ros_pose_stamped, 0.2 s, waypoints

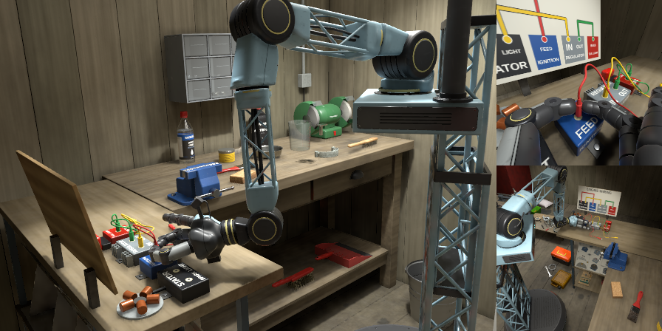R 597 554 59, 94 27 -21, 28 -96 0, 6, tips 0 -17 157, 30 123 158, 0 13 159, -30 119 162. Base. Camera 32 1384 510, 34 -91 -25, -94 -34 -4
pose: {position: {x: 0.5974, y: 0.5540, z: 0.0587}, orientation: {x: -0.771, y: -0.107, z: -0.622, w: 0.089}}
gripper: {position: 0.0063}
thumb: {thumb_x: 0.0000, thumb_y: -0.0165, thumb_z: 0.1571}
index: {index_x: 0.0303, index_y: 0.1231, index_z: 0.1585}
middle: {middle_x: 0.0000, middle_y: 0.0131, middle_z: 0.1591}
ring: {ring_x: -0.0303, ring_y: 0.1189, ring_z: 0.1620}
base: {forward: 0.0000, left: 0.0000, turn_left: 0.000}

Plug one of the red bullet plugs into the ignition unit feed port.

pose: {position: {x: 0.5977, y: 0.5539, z: 0.0564}, orientation: {x: -0.770, y: -0.107, z: -0.622, w: 0.089}}
gripper: {position: 0.0000}
thumb: {thumb_x: 0.0000, thumb_y: 0.0004, thumb_z: 0.1467}
index: {index_x: 0.0303, index_y: 0.1149, index_z: 0.1652}
middle: {middle_x: 0.0000, middle_y: -0.0138, middle_z: 0.1407}
ring: {ring_x: -0.0303, ring_y: 0.1123, ring_z: 0.1667}
